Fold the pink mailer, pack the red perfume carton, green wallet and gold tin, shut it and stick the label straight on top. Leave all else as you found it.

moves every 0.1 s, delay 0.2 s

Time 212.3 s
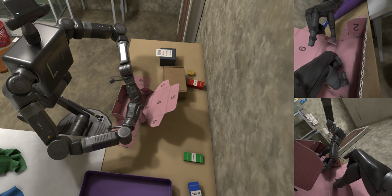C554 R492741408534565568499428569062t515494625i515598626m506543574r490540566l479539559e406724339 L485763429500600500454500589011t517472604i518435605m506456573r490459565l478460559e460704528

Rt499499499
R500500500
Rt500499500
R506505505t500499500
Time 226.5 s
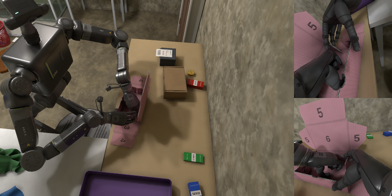C554 R476745401525569568596492473096t517489623i522599626m511601625r486598621l472596606e381725326 L482762415501600499453501588017t517476606i517430608m506456574r490459566l479461560e462708515

R501512499
R498512499501500505500
R497511499
R498511499t499503501 Li498492505
hold
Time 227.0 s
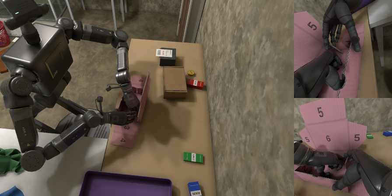C554 R476746401525569568596492473096t516490624i522600625m511604625r486599621l472596606e380725326 L482762415500600499453501588017t517476607i517431608m506456574r490459566l479461560e462708515

hold
L498512502
Rm494497501
Rt499500500i499503499m494498501r502500501l500503499
Rt499496498i499507498m494502500r502504500l500508496
Rt499493497i499510497m494504499r502510499l500511493 Li499492505
Rt500493497i499508497m493504499
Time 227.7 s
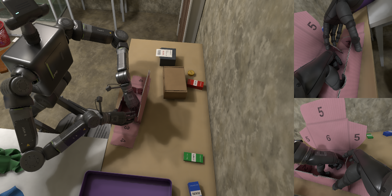C554 R475746402525569568596492473096t516491624i522600625m512606624r486599621l472597606e380725326 L482762415500600499453501588017t517476606i517431608m506456574r490459566l479461560e462708515

Rt500495498m492502500r501509498
Rt500497498m490500500r502511497 Li499493505
Rt500498499m489499501r502511497
Rt501499500m488498501r502513497 Li499494505
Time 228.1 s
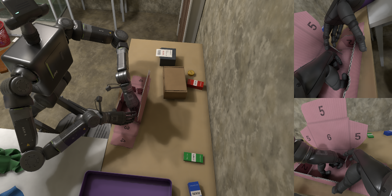C554 R475746402524569568596493474096t515483621i523607623m513612622r486604621l473604602e380725326 L482762415500600499453501588017t517476606i517430608m506456574r490459566l479461560e462708515

Rt500501500m488498500r502510498
Rt500506502i498499500m490496501r502506498
Rt499511503i498497501m491495501r502505498
Rt499511503i498495501r502499501l499499501
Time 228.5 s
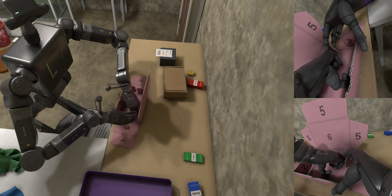C554 R475746403524569568596493474096t516482620i523608623m513613622r486606621l473605602e380725326 L482762415500600499453501588017t517476607i517430608m506456574r490459566l479461560e462708515

Ri498496501m491496501
Rt500503501i498499501 Li499494505
Rt500503502i498498502m491495503r502497500l500497502
Rt500501501i499499501
